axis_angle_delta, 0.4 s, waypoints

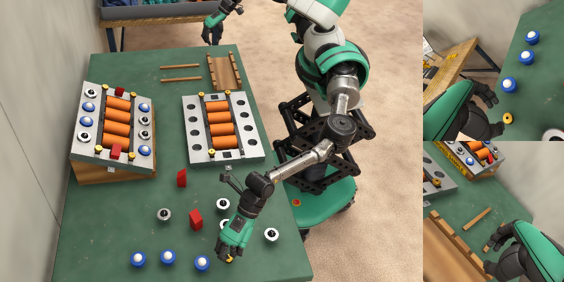R 463 -280 140, 0 0 -100, 97 25 0, 24, tips 15 27 124, 24 66 125, 6 66 126, -10 40 66, -21 39 59. L 541 733 63, 1 0 -100, -70 -71 0, 33, tips 15 -23 125, 24 -71 125, 7 -71 125, -10 -40 66, -21 -39 59. Base. Camera 657 1311 1061, -8 -71 -70, -99 12 0

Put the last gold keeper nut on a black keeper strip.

right position: 0.0 0.0 0.0; thumb: 0.0 0.0 0.0; index: 0.0 0.0 0.0; middle: 0.0 0.0 0.0; ring: 0.0 0.0 0.0; little: 0.0 0.0 0.0
left position: -0.1 0.0 -5.3; rotation: 0.69 0.01 -0.73 0.7; gripper: 3.2; thumb: 0.0 0.0 0.0; index: 0.0 0.1 0.0; middle: 0.0 0.1 0.0; ring: 0.0 0.0 0.0; little: 0.0 0.0 0.0
base: 0.0 0.0 0.0
